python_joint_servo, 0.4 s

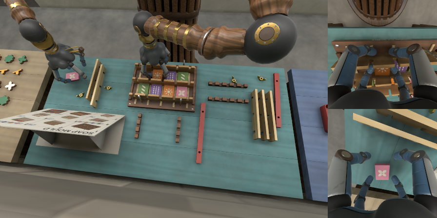R joints 98 75 -126 126 55 -72 66, 381 -456 867, 0 1 -100, 88 -47 0, 95, tips 0 -57 179, 57 0 179, 0 57 178, -58 0 179. L joints 15 72 -125 125 54 -81 77, 333 -15 863, 5 10 -99, -72 70 3, 65, tips 0 39 177, 37 0 177, 3 -46 178, -46 3 178. Torso joints 463. Base. Camera 804 115 1604, -32 -9 -94, -11 99 -6
right.servo_j([1.711, 1.307, -2.195, 2.194, 0.968, -1.257, 1.153])
right.gripper.move(0.095)
right.move_thumb(0.000, -0.057, 0.179)
right.move_index(0.057, 0.000, 0.179)
right.move_middle(0.000, 0.057, 0.178)
right.move_ring(-0.058, 0.000, 0.179)
left.servo_j([0.254, 1.248, -2.178, 2.185, 0.944, -1.415, 1.346])
left.gripper.move(0.065)
left.move_thumb(0.000, 0.039, 0.177)
left.move_index(0.037, 0.000, 0.177)
left.move_middle(0.003, -0.046, 0.178)
left.move_ring(-0.046, 0.003, 0.178)
torso.move(0.463)
base.move(0.000, 0.000, 0.000)

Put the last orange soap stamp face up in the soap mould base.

right.servo_j([1.707, 1.296, -2.207, 2.183, 0.948, -1.255, 1.157])
right.move_thumb(0.000, -0.058, 0.179)
right.move_middle(0.000, 0.058, 0.178)
left.servo_j([0.253, 1.247, -2.178, 2.184, 0.943, -1.417, 1.348])
left.gripper.move(0.064)
left.move_thumb(0.000, 0.043, 0.178)
left.move_index(0.042, 0.000, 0.178)
left.move_middle(0.000, -0.044, 0.178)
left.move_ring(-0.044, 0.000, 0.178)
